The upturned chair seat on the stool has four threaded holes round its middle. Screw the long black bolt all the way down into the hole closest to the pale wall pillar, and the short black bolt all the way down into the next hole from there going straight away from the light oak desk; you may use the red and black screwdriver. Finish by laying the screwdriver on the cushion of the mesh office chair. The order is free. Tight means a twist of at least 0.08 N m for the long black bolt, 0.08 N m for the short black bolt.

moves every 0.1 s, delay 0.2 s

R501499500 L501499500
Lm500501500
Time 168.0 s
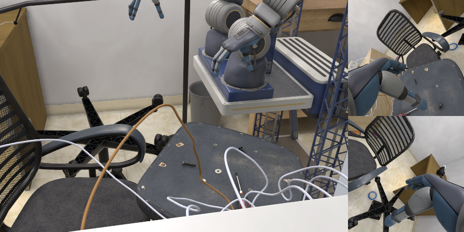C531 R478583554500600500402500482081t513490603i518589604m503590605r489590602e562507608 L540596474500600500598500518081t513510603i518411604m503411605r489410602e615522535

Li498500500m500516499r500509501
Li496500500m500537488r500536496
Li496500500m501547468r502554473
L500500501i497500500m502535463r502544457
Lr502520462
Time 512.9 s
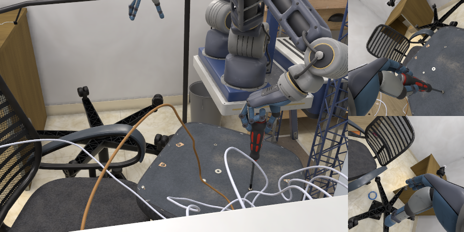C531 R478583554500600500402500482081t513490603i518589604m503590605r489590602e562506608 L549608422496600501584504446021t513480604i520448605m505445605r492464547e545533474

L501500500501533500500
L500500500500511500500
hold
hold
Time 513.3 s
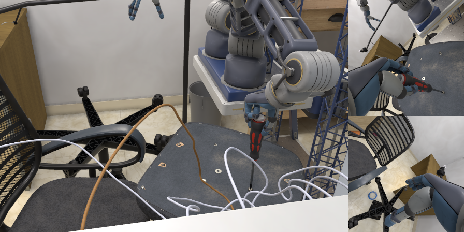C531 R478583554500600500402500482081t513490603i518589604m503590605r489590602e562506608 L549609422497600504547505412020t513480604i520448605m505445605r492464547e543539470

L500499501
L500498501500496500500
L500498501500476500500
L501498501499454500500
L501498500499444500500
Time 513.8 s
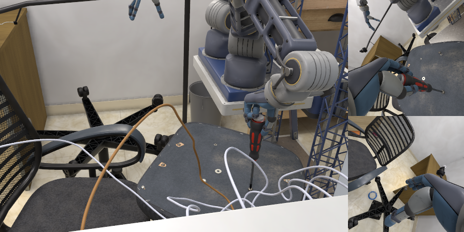C531 R478583554500600500402500482081t513490603i518589604m503590605r489590602e562506608 L549608422497600504553505415021t513480604i520448605m505445605r492464547e543537471

L500498500500442501500
L500498500500442501500
L500498500500443500500
L500498500500443500500
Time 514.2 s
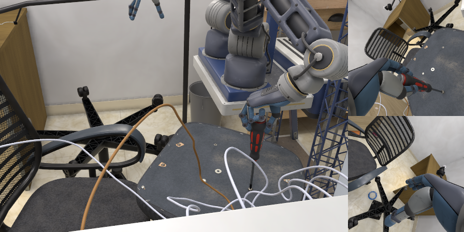C531 R478583554500600500402500482081t513490603i518589604m503590605r489590602e562506608 L549608422495600500598505482021t512480604i520448605m505445605r492464547e544527481

L501498500499442500500
L501499500499442500500
L501499500500447500500
L502500500500467500500e491493522
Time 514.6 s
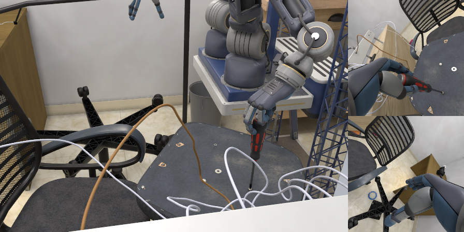C531 R478583554500600500402500482081t513490603i518589604m503590605r489590602e562506608 L549608421497600496577505564021t512480604i520448605m505445605r492464547e541517499

L501500500500492500500
L500501500500522499500
L500500500500546499500
L502500500500557500500
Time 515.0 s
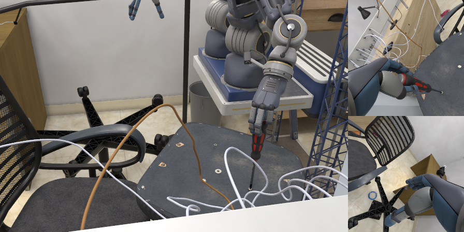C531 R478583554500600500402500482081t513490603i518589604m503590605r489590602e562506608 L549608421498600495551505586020t513480604i520448605m505445605r492464547e539516502

L502500501500559500500
L502500502500559500500
L501500502500559501500
L502500501501558501500
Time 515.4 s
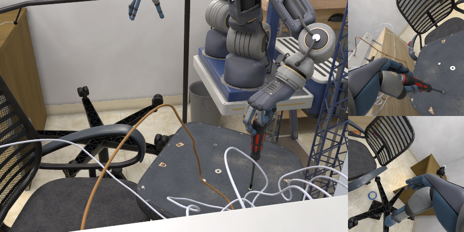C531 R478583554500600500402500482081t513490603i518589604m503590605r489590602e562506608 L548608421496600498598504520020t513480604i520448605m505445605r492464547e543525484

L502500501500558500500
L501500501500558500500
L501500501500554500500
L501500500500533500500
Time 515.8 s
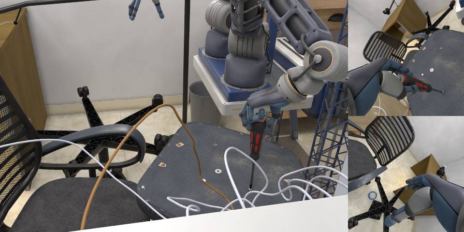C531 R478583554500600500402500482081t513490603i518589604m503590605r489590602e562506608 L549609422496600502578504438020t513480604i520448605m505445605r492464547e544536472

L500500500500512500500
hold
hold
L501498501
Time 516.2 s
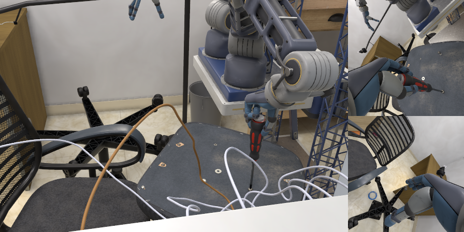C531 R478583554500600500402500482081t513490603i518589604m503590605r489590602e562506608 L549609422497600503546504411020t512480604i520448605m505445605r492464547e542539470

L501497501500495500500
L500498501500475500500
L500499500500454500500
L500498500500444501500
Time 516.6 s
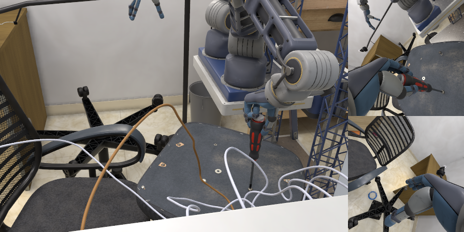C531 R478583554500600500402500482081t513490603i518589604m503590605r489590602e562506608 L549608422497600503560504420021t512480604i520448605m505445605r492464547e543537471

L500498500499442501500
L500498500499442500500
L501498500500443500500
L501498500500443500500
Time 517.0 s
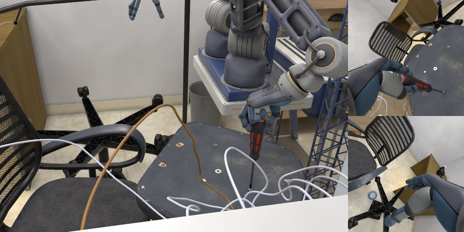C531 R478583554500600500402500482081t513490603i518589604m503590605r489590602e562506608 L548608421496600499600504493020t512480604i520448605m505445605r492464547e543527481

L500498500500442500500
L501499500500442500500
L502499500500446500500
L502500500499467500500
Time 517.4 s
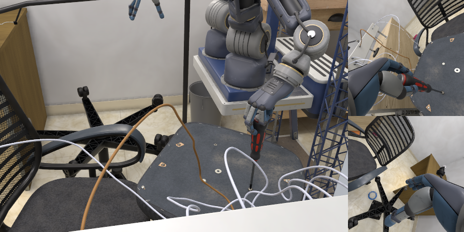C531 R478583554500600500402500482081t513490603i518589604m503590605r489590602e562506608 L549608421497600496569505572020t512480604i520448605m505445605r492464547e540517499

L501501500499493500500
L500500500500523499500
L500500500500546499500
L501500501500556500500
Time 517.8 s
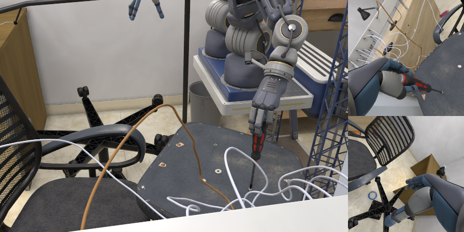C531 R478583554500600500402500482081t513490603i518589604m503590605r489590602e562506608 L549609421498600495558505581020t512480604i520448605m505445605r492464547e539516502

L501500502500559500500
L501500501500559500500
L502500501500558500500
L502500501501558500500
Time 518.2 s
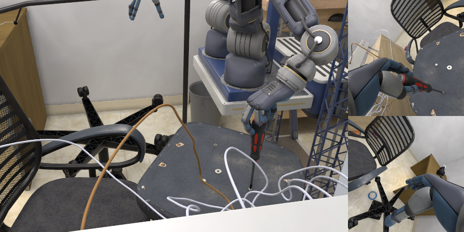C531 R478583554500600500402500482081t513490603i518589604m503590605r489590602e562506608 L548609421496600498599504509020t512480604i520448605m505445605r492464547e543525484

L502500501501558500500
L502500501500558500500
L501500501500554501500
L500500500501533501500
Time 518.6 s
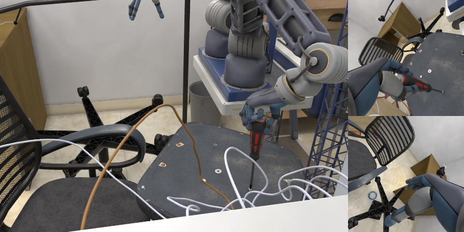C531 R478583554500600500402500482081t513490603i518589604m503590605r489590602e562506608 L549609422496600502571504429020t512480604i520448605m505445605r492464547e544536472

L500500500500512500500
hold
hold
L500498501500499500500
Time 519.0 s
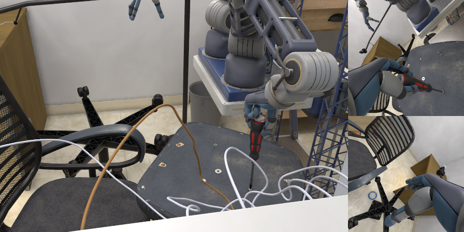C531 R478583554500600500402500482081t513490603i518589604m503590605r489590602e562506608 L549609422497600503546504411020t512480604i520448605m505445605r492464547e542539470

L501497501500495500500t502479493i498505498
L501498501500476500500
L500498500500454500500
L500498500500444501500
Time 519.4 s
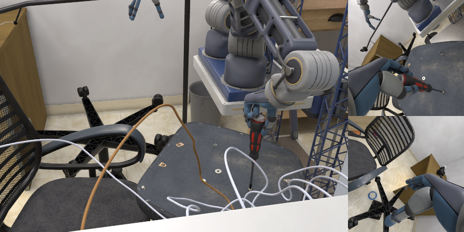C531 R478583554500600500402500482081t513490603i518589604m503590605r489590602e562506608 L549609422497600503559504420021t513480604i519448605m505445605r492463547e543537471

L500498500500442501500
L500498500500442500500
L500498500500442500500
L500499500499443500500
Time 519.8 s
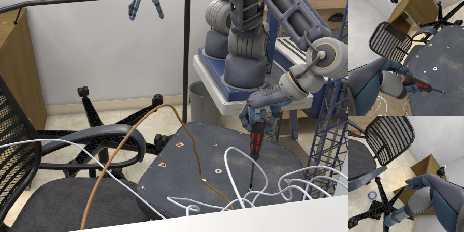C531 R478583554500600500402500482081t513490603i518589604m503590605r489590602e562506608 L549608421495600499600505493021t513480604i519448605m505445605r492463547e544527481

L501499500499443500500t500479493
L501498500500442500500
L501499500500446500500
L502500500500467500500
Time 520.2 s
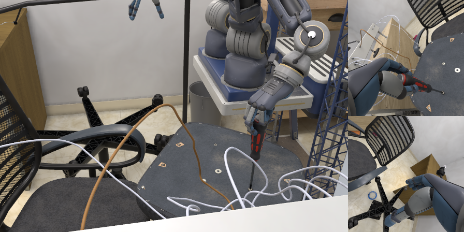C531 R478583554500600500402500482081t513490603i518589604m503590605r489590602e562506608 L548608421497600496570505572021t513480604i519448605m505445605r492463547e540517499

L502501500500492500500
L501500500500522499500
L500500500500547499500
L501500501500557500500
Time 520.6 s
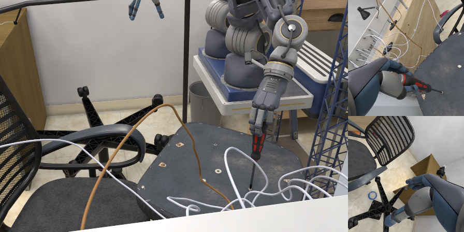C531 R478583554500600500402500482081t513490603i518589604m503590605r489590602e562506608 L549609421498600496557505582021t513480604i519448605m505445605r492463547e540516502

L501500502500559500500
L501500502500559500500
L502500501500558500500
L502500501500558501500
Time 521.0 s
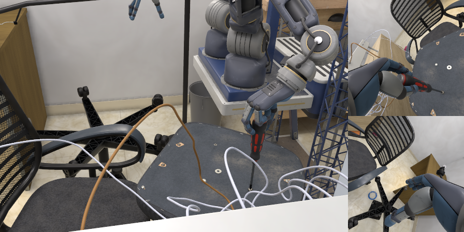C531 R478583554500600500402500482081t513490603i518589604m503590605r489590602e562506608 L548609422496600498600504509021t513480604i519448605m505445605r492463547e543525484

L501500501501558501500
L501500501501558500500t499479493i500505498
L501500500500553500500
L501500500500533500500
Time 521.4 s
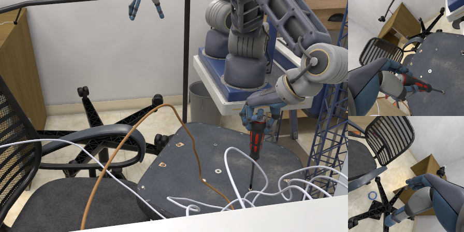C531 R478583554500600500402500482081t513490603i518589604m503590605r489590602e562506608 L549609422496600502571505429021t513480604i519448605m505445605r492463547e544536472

L501499501500512500500
hold
hold
hold
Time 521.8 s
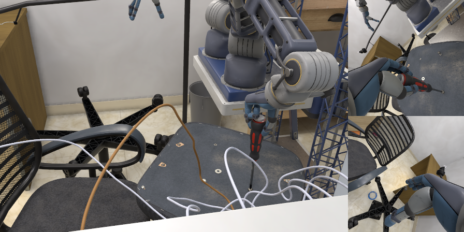C531 R478583554500600500402500482081t513490603i518589604m503590605r489590602e562506608 L549609422497600504547505412021t513480604i520448604m505445605r492463547e542539470

hold
L500498500
L500498500500496500500
L500498501500476500500
L501498501500454500500
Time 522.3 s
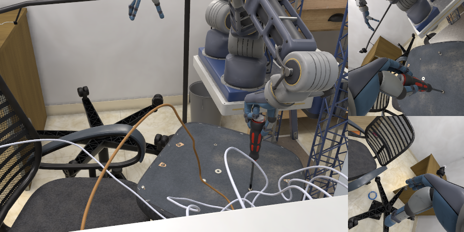C531 R478583554500600500402500482081t513490603i518589604m503590605r489590602e562506608 L549609422497600503549505413021t512480604i520448604m505445605r492463547e542538470

L501498500500444500500
L500498500500442500500
L500498500499442500500
L500498500499443500500
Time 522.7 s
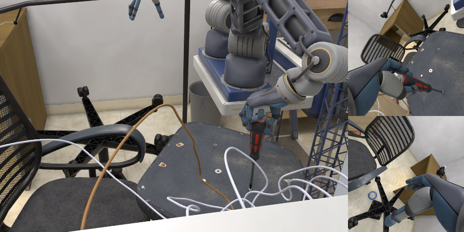C531 R478583554500600500402500482081t513490603i518589604m503590605r489590602e562506608 L549609422496600501596504472021t512480604i520448604m505445605r492463547e544530478

L500498500500443501500
L501498500500442501500
L501499500500442500500
L501499500500447499500
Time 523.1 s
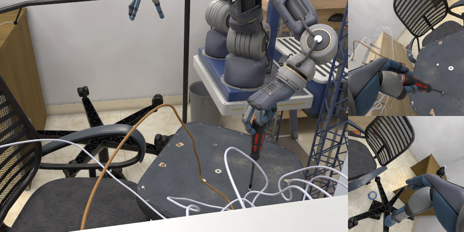C531 R478583554500600500402500482081t513490603i518589604m503590605r489590602e562506608 L548608421496600497583505555021t512480604i520448604m505445605r492463547e541519494

L501500500500467499500
L501501500499492500500
L501501500499522500500
L500500500500547499500
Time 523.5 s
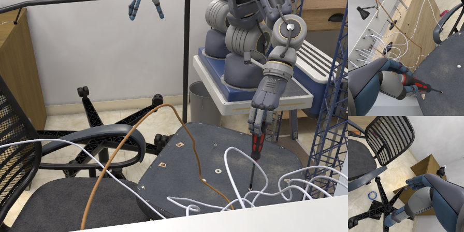C531 R478583554500600500402500482081t513490603i518589604m503590605r489590602e562506608 L549609421498600495547505588021t512480604i520448604m505445605r492463547e539515504

L501500501500557499500
L501500502500559500500
L502500502500559501500
L502500501501559500500
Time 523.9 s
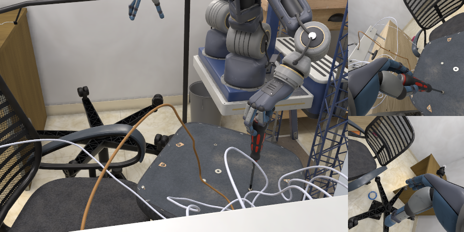C531 R478583554500600500402500482081t513490603i518589604m503590605r489590602e562506608 L548609421496600497595504531021t513480604i520448604m505445605r492463547e543522489

L502500501501558500500
L501500501500558500500
L501500501500558500500
L501500500501554500500
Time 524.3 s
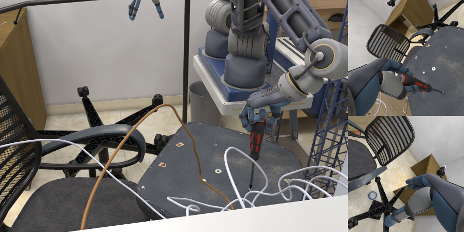C531 R478583554500600500402500482081t513490603i518589604m503590605r489590602e562506608 L549609422496600501585504447021t513480604i520448604m505445605r492463547e544533474

L501500500501534500500
hold
L501500501500502500500
hold
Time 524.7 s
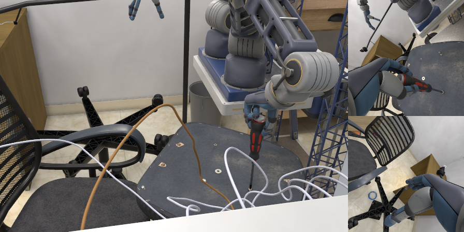C531 R478583554500600500402500482081t513490603i518589604m503590605r489590602e562506608 L549609422497600504547505412021t514480604i520448604m505445605r492463547e542539470

hold
L500499500
L500498501499496500500t497479493i499504499
L500498501499476500500
L500498501500454501500
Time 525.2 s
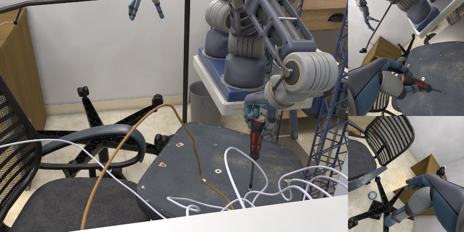C531 R478583554500600500402500482081t513490603i518589604m503590605r489590602e562506608 L549609422497600504548505412021t513480604i520448604m505445605r492463547e542538470

L501498500500444501500
L500498500500442500500
L500498500500442500500
L501498500499443500500
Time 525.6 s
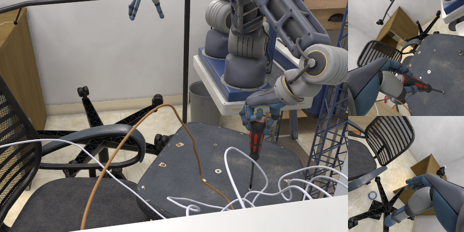C531 R478583554500600500402500482081t513490603i518589604m503590605r489590602e562506608 L549609422496600501592504461021t511480604i519448604m505445605r492463547e544530478

L501498500499443500500
L500498500500442501500t501478494
L501499499500442501500
L501499500500447500500e488485539
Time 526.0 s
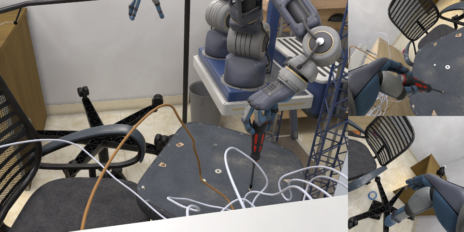C531 R478583554500600500402500482081t513490603i518589604m503590605r489590602e562506608 L549608421496600497589505545021t511480604i519448604m505445605r492463547e541519494

L502500500500467499500
L501501500499492499500
L501500500499522499500
L500500500500546500500
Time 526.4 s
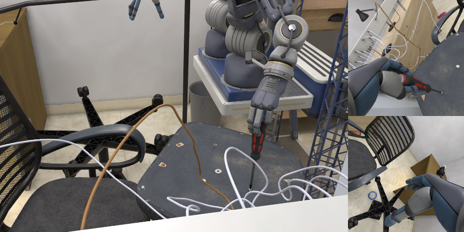C531 R478583554500600500402500482081t513490603i518589604m503590605r489590602e562506608 L549609421498600495546505589021t511480604i519448604m505445605r492463547e538515504

L501500500500557500500
L501500502500560500500
L501500502500560500500
L502500501501559500500
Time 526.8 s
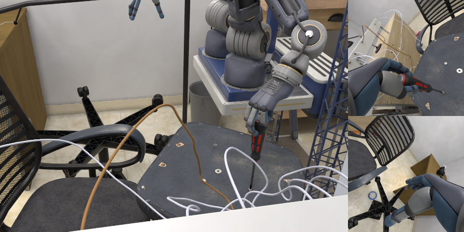C531 R478583554500600500402500482081t513490603i518589604m503590605r489590602e562506608 L549609421497600496591505542021t513480604i519448605m505445605r492463547e542522488

L502500501501558500500
L502500501500558501500
L501501501500558501500
L501500501500554500500
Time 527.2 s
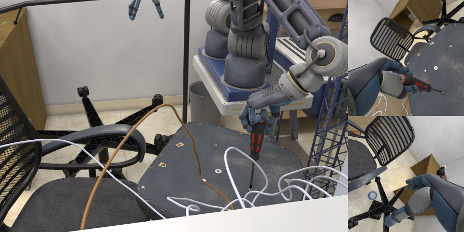C531 R478583554500600500402500482081t513490603i518589604m503590605r489590602e562506608 L549609422496600501590504456021t513480604i519448605m505445605r492463547e544534474

L501500500500534500500
hold
L500500501500502500500
Lt496479493
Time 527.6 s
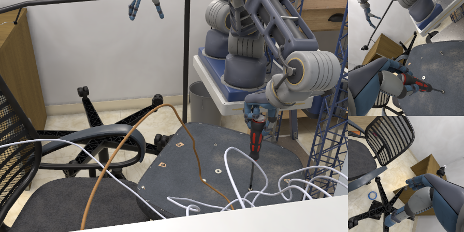C531 R478583554500600500402500482081t513490603i518589604m503590605r489590602e562506608 L549609422497600503547504412021t515479604i519447605m505445605r492463547e542539470

hold
L501499500
L501498500500496500500
L501498501500476500500
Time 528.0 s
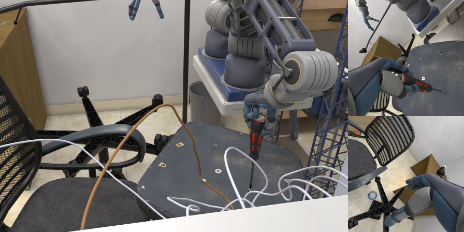C531 R478583554500600500402500482081t513490603i518589604m503590605r489590602e562506608 L549609422497600503547504412021t514479604i519447605m505445605r492463547e542539470

L500498501500454500500
L500498500500444501500
L500498500500443501500
L500498500500442500500
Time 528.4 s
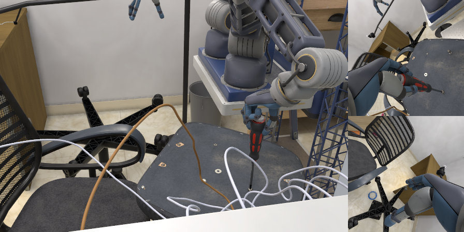C531 R478583554500600500402500482081t513490603i518589604m503590605r489590602e562506608 L549609422496600502581504442021t511480604i519448605m505445605r492463547e544533475

L500498500500442500500
L500498500499443500500
L501499500499447500500
L501501501500466500500
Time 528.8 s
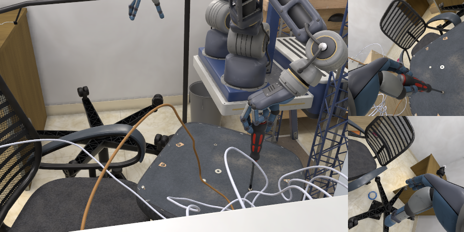C531 R478583554500600500402500482081t513490603i518589604m503590605r489590602e562506608 L549608421496600498597504525021t511480604i519448605m505445605r492463547e542522489

L501503501500490500500
L501503500500515500500
L501502500500532500500t501478493
L501502501500539500500
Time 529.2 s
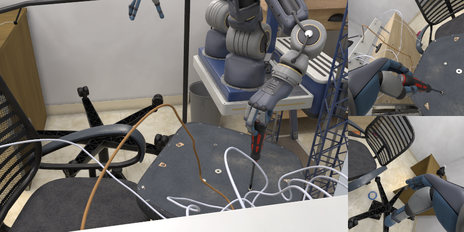C531 R478583554500600500402500482081t513490603i518589604m503590605r489590602e562506608 L549609421497600496581505559021t511480604i519448604m505445605r492463547e541520493

L501502501500540500500
L502502501500541500500
L502502501500541500500
L502502502500541500500t494479493
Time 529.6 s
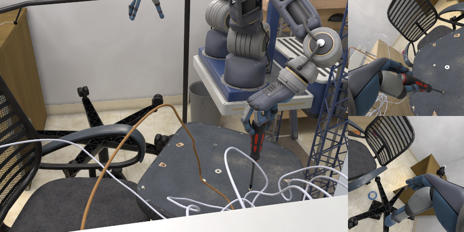C531 R478583554500600500402500482081t513490603i518589604m503590605r489590602e562506608 L548609421496600498600505508020t515479604i519447605m505445605r492464547e543526482

L501502502501541500500
L502502501501541500500
L502502500501541500500
L502502501500541500500t492479493
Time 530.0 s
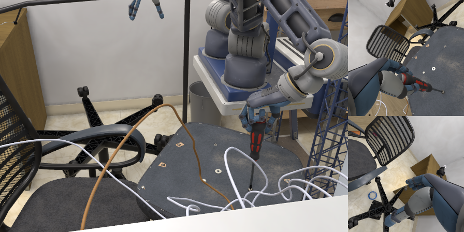C531 R478583554500600500402500482081t513490603i518589604m503590605r489590602e562506608 L548609422496600501588504452020t517479604i519447605m505445605r492464547e544534474

L502502501500538500500
L502502501501524500500t491479493
L501502500501510500500
hold
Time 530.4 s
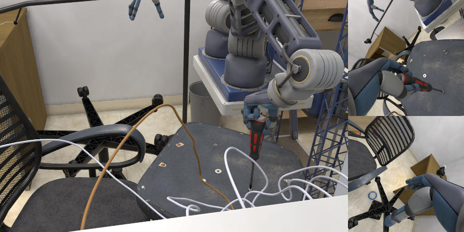C531 R478583554500600500402500482081t513490603i518589604m503590605r489590602e562506608 L549609422497600502551504414020t517479604i519447605m505445605r492464547e542538470

Lt490479493m500514494
L502501501
L502499501
L502496502501501500500t490479493i500505499m500515493
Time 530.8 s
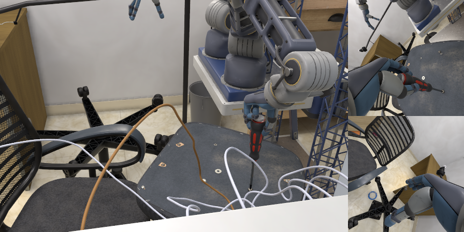C531 R478583554500600500402500482081t513490603i518589604m503590605r489590602e562506608 L549609422497600503548504413020t516479604i519447605m504445605r492464547e542539470

L503486507501495500500
L505476515500487501500
L508475524500479501500t499478493i500501500m500516493
L511480531500472500500
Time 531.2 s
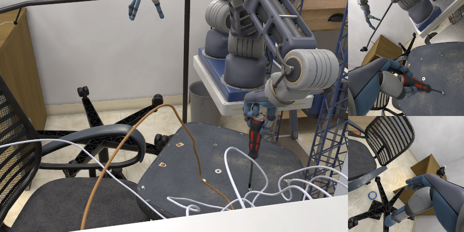C531 R478583554500600500402500482081t513490603i518589604m503590605r489590602e562506608 L549605424497600503553504416020t507480604i520450604m504445605r492463547e543534474

L511486534500468500500t501477493
L511491534500468500500
L511495534500468500500
L511497534500468500500t502477493
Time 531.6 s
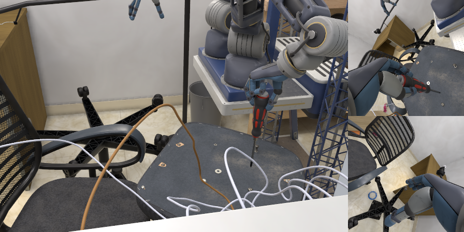C531 R478583554500600500402500482081t513490603i518589604m503590605r489590602e562506608 L553598437496600501584504446021t507480604i520449605m504445605r492463547e546520490

L511498534500468501500
L510500534500469501500
L509503531500471500500
L508505526500475500500t502477492i499501499
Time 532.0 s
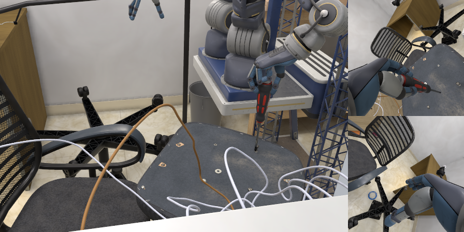C531 R478583554500600500402500482081t513490603i518589604m503590605r489590602e562506608 L557597452495600499599505491021t508480604i520449605m504445605r492463547e554510511

L507506519500482500500
L505506512501489500500
L502503506t502478493i499503499
L501500502500499500500
